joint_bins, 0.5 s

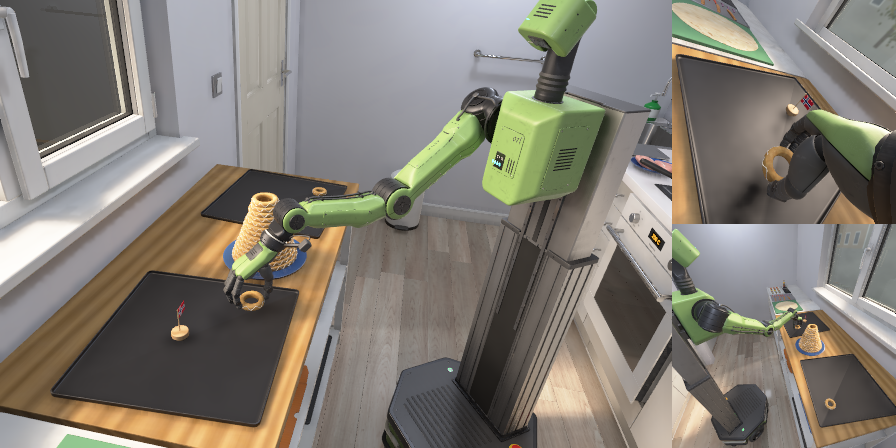R joints 48 -5 49 -59 -4, 728 -85 48, 1 2 -100, 99 13 1, 54, tips 15 12 125, 21 80 126, 4 81 125, -13 75 122. Torso joints 740. Base. Camera 938 766 758, -38 -78 -49, -91 40 7

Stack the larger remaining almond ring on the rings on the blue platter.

121 133 159 105 133 103 128 128 128 128 128 128 128 128 128 128 128 128 128 128 128 128
